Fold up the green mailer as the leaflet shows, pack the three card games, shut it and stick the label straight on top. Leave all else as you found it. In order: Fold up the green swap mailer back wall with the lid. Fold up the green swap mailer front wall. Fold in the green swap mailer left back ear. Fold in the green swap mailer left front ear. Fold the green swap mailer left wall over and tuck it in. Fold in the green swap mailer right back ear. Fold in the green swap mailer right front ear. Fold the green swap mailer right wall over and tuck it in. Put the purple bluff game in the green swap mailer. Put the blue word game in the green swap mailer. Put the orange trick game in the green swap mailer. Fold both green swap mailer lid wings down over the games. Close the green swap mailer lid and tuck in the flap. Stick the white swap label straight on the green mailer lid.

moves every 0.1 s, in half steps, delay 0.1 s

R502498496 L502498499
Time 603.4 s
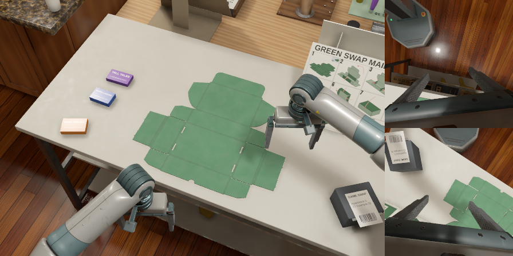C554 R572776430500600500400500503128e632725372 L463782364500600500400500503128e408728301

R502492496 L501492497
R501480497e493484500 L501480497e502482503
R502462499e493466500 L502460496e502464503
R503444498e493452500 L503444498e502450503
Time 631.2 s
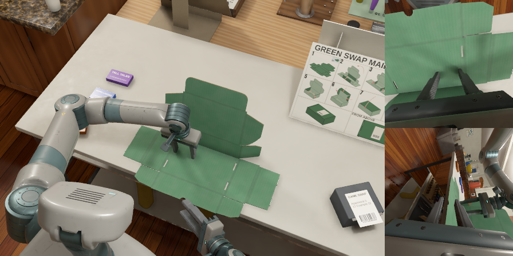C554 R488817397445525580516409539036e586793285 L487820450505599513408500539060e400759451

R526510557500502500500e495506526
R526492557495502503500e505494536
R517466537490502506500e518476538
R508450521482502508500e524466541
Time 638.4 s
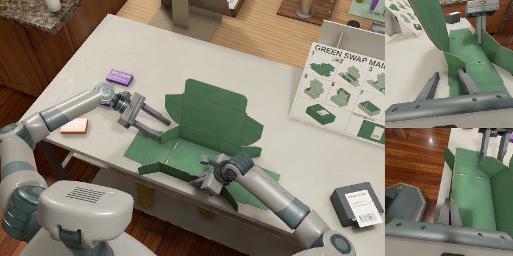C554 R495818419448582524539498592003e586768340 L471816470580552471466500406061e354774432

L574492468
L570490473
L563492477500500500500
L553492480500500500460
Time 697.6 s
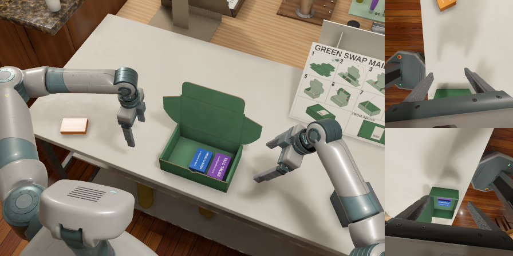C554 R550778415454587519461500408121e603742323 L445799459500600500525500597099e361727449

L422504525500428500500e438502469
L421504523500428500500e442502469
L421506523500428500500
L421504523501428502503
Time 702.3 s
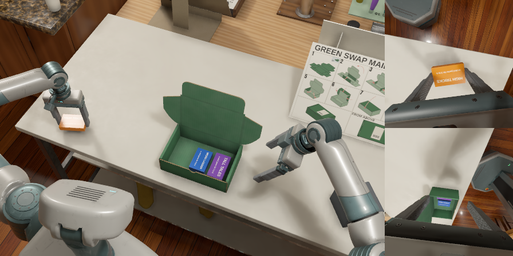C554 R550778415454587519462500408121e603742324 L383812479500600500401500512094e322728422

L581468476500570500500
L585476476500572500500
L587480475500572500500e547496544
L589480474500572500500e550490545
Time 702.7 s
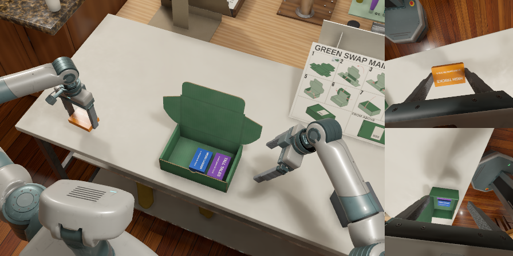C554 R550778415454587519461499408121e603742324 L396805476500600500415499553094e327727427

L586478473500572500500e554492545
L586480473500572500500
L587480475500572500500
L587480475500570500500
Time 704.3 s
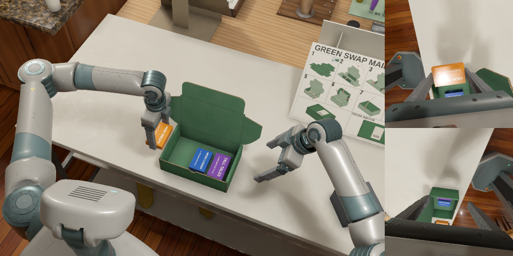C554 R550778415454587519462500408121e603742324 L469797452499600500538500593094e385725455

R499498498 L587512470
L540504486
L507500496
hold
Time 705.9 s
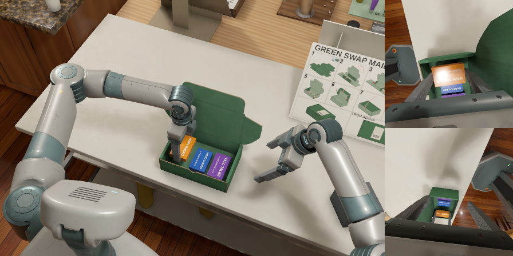C554 R550778415454587519461500408121e603742324 L486809447499600500538500593094e402731456

L497558499
L498538497
L499518498
L499506498500500500510
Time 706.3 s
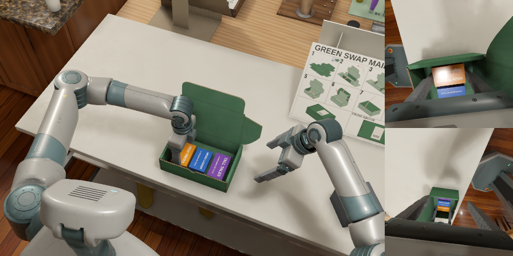C554 R550778415454587519462500408121e603742324 L486819447499600500538500593094e403737456

L499500498500502500509
L499498498
hold
hold
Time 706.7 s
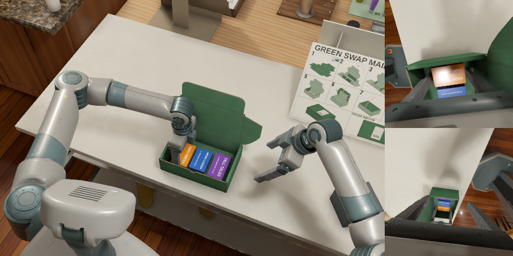C554 R550778415454587519462500408121e603742324 L486820447499600500538500592104e403738455

L497496499
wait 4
R499494498 L499494498
R499484498e499484503 L499484498e504486500
R499468498e499468503 L499468498e504470500
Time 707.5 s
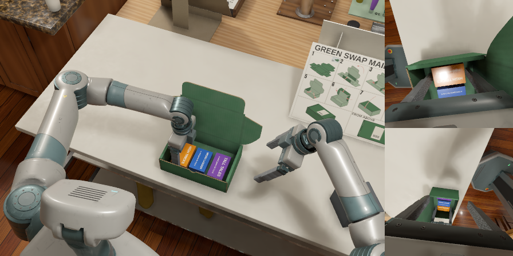C554 R550778415454587519462500408121e603742324 L486819447500600500538500592104e403738456

R497450499e499454503 L499450498e504456500
R496438498e499448505 L499438498e503450501
R496440498e499450505 L499440498e503450501
R499448498e499454505 L499448498e504454500
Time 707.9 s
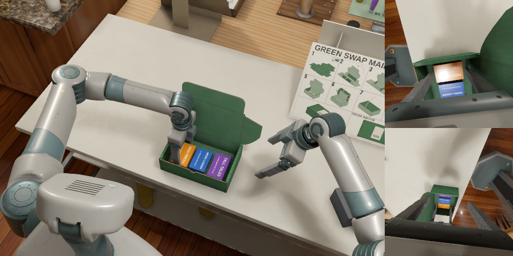C554 R550770415454587519461500408121e603735324 L486811447500600500538500592104e403730456

R499456498e498458504 L499458498e504458500
R499454498e498456504 L499456498e504456500
R497452499e498454504 L497452499e504456500
R497450499e498454504 L497450499e503454501
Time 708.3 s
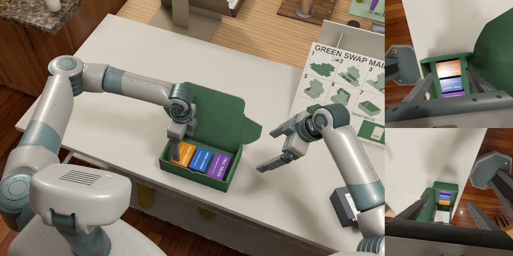C554 R550761415454587519462500408121e603726324 L486803447500600500538500592104e403721456

R499452498e498454504 L497450499e503456501
R499456498e499458503 L499456498e503456498
R499468498e498464501 L499468498e506466499
hold
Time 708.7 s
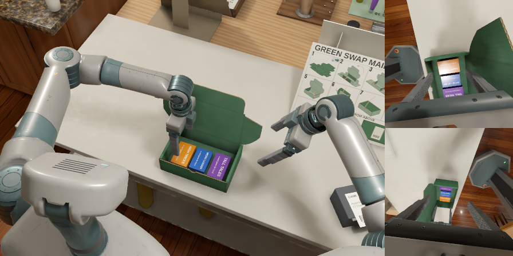C554 R550753415454587519462500408121e603717324 L486795447500600500538500592104e403713456

hold
hold
hold
hold
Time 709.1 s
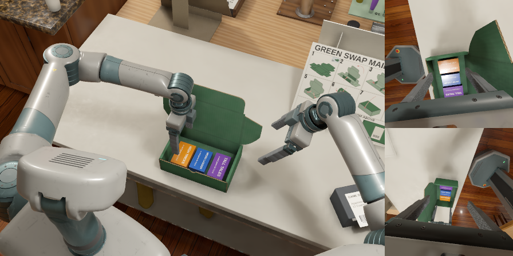C554 R550751415454587519462500408121e603715323 L486792447499600500538500592104e403710456

hold
R501500513498498497486 L466474509496498493492
R505504532496498493472 L434454522492498486476
R504506546492498491500 L418444530489498477500
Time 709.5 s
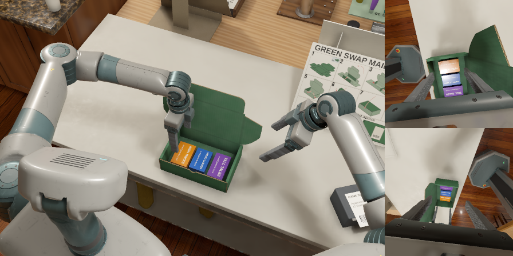C554 R551751417454587518462499407094e603714324 L484790448501600499538500593082e401710456

R500506548491500489486 L421450528485498470484
R505508548491500489500 L431452524482498464500
R508508546493500488487 L438448525479498464484
R512510544493500488500 L445442525479498464500
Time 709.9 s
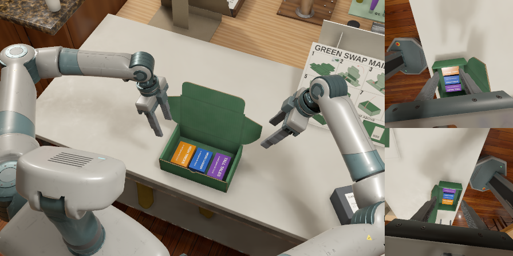C554 R552752425459590513462497407079e599712335 L471782453518598491537502593064e374708453

R510508545493500488486 L451438527481498463496
R509510543491500489500 L454436529481496463500
R506508545494500490492 L459438533481496463500e428498464
R503510545494498490500 L468448544481498463500e449502472
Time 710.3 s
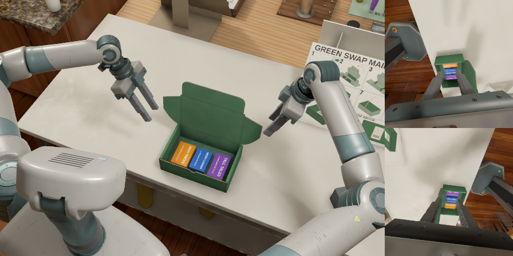C554 R554755435466594507462494408043e593710346 L461770458543588478536506593044e354708445

R500514544494498490500 L479466556482498464500
R494518541491500489500 L495492568482498464500
R486520536493500488500 L513516574481498467500
R478524529494500490500 L534544570487498478500
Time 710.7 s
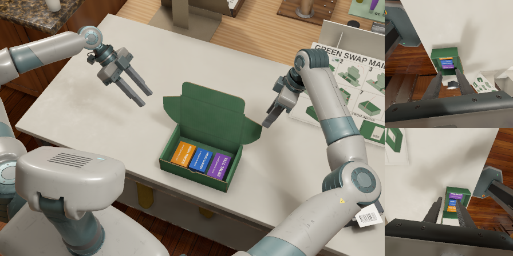C554 R553758443472596502463491408044e585707356 L457765470561572468537509592044e346710441

R474524522495500491500 L548560562
R484514512496500493500 L541546539
R492506502 L522522515
hold
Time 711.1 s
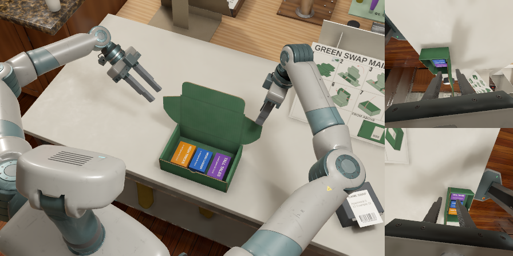C554 R550762447477597499463490408044e579707364 L464774480567566465537511592044e357718445

hold
hold
hold
hold
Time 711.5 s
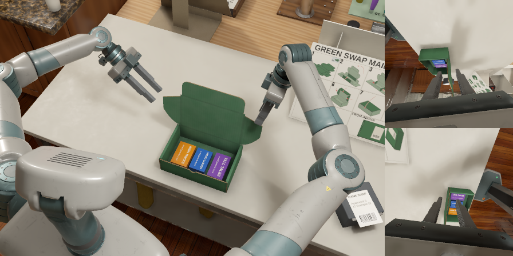C554 R549762447477597499463490408044e578707364 L464774480566566466537511592044e357718445

L503498498
hold
L502496496
hold
L502498496
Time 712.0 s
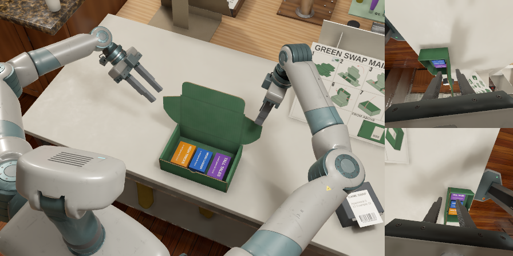C554 R549762447477597499463490408044e578707364 L465774480566566466537511592044e358718445

hold
hold
R494534494 L522520482e517508506
R488566491 L545542469e527518507
R485580490498498501500 L553552464
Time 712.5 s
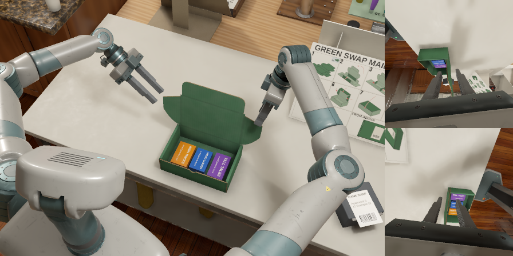C554 R548765447477597499463490408044e578708364 L467777479566566466537511592044e358719445

R487566494 L547544473
R491540496 L529524483502500499500
R495516496500500500460 L511510491502500499460
R498500497502502499460 L501500495502500499460
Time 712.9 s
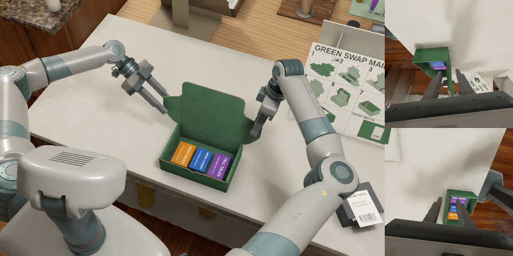C554 R546776447477597498463489408044e577715364 L474784475566566466537511592039e363723446

R498496497502502499467 L500496496500500500476
R501498497501500502500
Re496492505
hold
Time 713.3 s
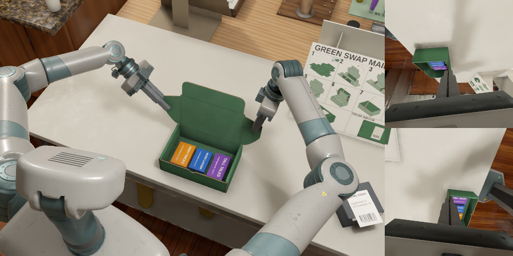C554 R546776447477597498463490408002e577715363 L474784475566566466537510592002e363723446

R499496494500504500500 L500498496503496501500
R494496485502528496500 L496498486505474501500
R489494474506550494500 L493498476509450504500
R486496471506556494500 L494496471508444502500e428458475
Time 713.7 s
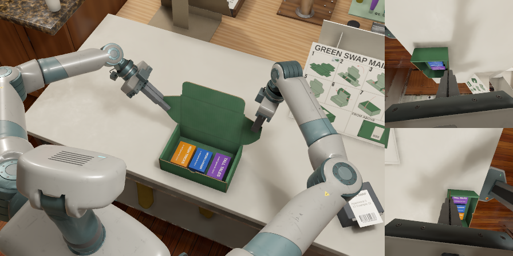C554 R546776446479598501454491412002e579714362 L474784474569567473528509596002e360722445

R486496476505548497500 L495498473505452501500
R489496485502540499500 L500498479504462502500
R491498489502536499500 L502500483504466502500
R490496487503536498500 L501498481503466501500
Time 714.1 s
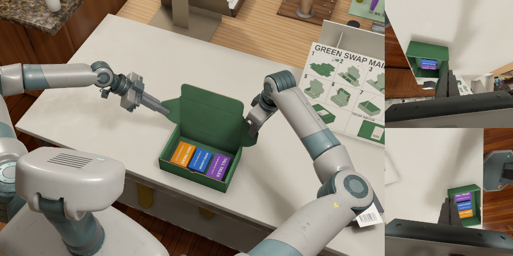C554 R543776442483598509430495429002e584716356 L473784470573568498498505600002e348715441

R488496484503536498500 L500500477503466501500
R486498485503538498500e503518489 L502500476503464501500e491530489
R487498486503540498500 L505500476503462501500e496554486
R487498489504542500500 L507500480503460501500e505572485
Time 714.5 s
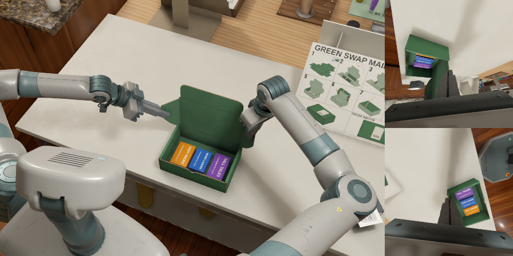C554 R541776440488598514417497444002e586718353 L473784467572568514478502598002e345715439

R485498490504542500500 L508502482503460501500e516574488
R485498490504542500500 L508502482503458501500
R481498488506548499500 L508504479504452500500
R476500486509560499500 L514506476506440499500
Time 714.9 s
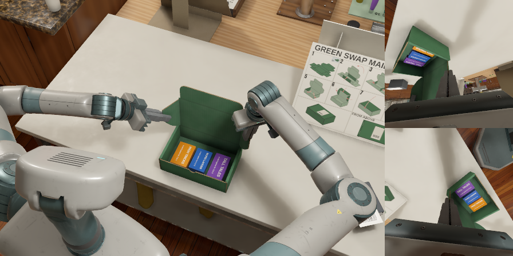C554 R538776438494598519404500472002e586720352 L474784464565567537450500587002e346728436

R469502486511572498500 L516506472507428496500
R466504485518580499500 L520510470511422491500e643636495
R462508483525584499500 L520514467517418485500e664646476
R465516476536568498500 L515518466526432480500e637632457
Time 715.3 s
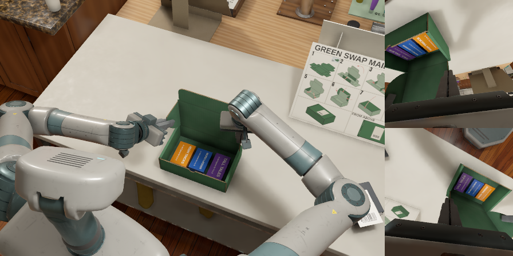C554 R533777436507596527402502518002e584723354 L477785459543560567417498555002e363748435

R471522471543546494500 L506524466534454478500e586604445
R477528465548522488500 L496528470541478478500e526572445
R482532462551506484500 L489532474546492480500e491552449
R486536464549498481500 L487534478546500484500e480538454
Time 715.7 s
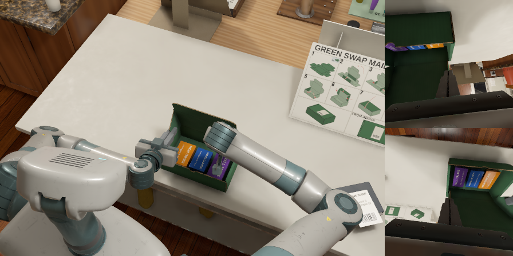C554 R528781432520587545410499543002e582733351 L479788454530540587405503531002e380768427

R488538468547496482500e499576443 L489534481547502486500e481532460
R492534475540494481500e495574445 L491530484541504490500
R495528480530492485520 L491524489534506494500
R497516483519492489500 L494516494521504497500
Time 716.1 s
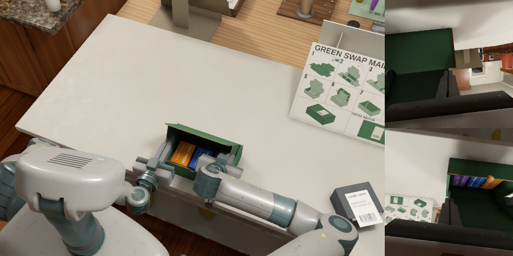C554 R526788426530564571409498541002e582746342 L477794450535506593406503535002e376774419

R496504486
R489482469 L499502498503500501500
R479458445
R505448437486490496500e532460491
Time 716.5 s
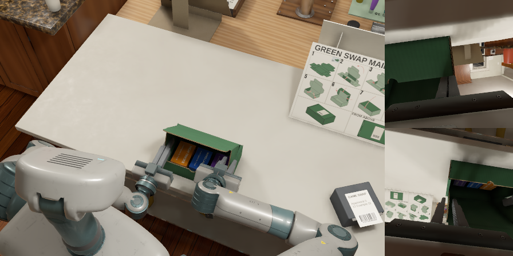C554 R525788422530559575407499538022e582751337 L476796450537499593407502537002e375776417

R548454444467476491503e572408469
R581460460450464485500e596362458
R586464468440454484507
R572450481434450486500e559362477
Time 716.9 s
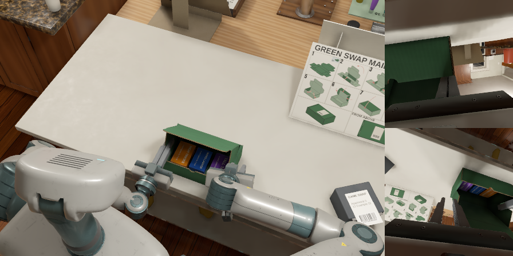C554 R533780412523572566403511521032e592738333 L476796450537499593407502537002e375776417

R556432493431448485508e530378508
R530412508441442482500
R508402521455434475508
R480406533469426472500
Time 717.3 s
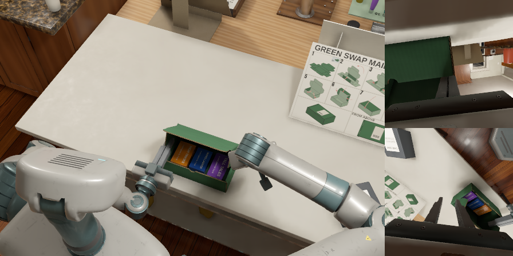C554 R543767412514591539405523480048e600714332 L476796450537499593407502537002e375776417

R456416544478420471507
R431440552483416471500
R410464555486416471503
R391486559488426475500
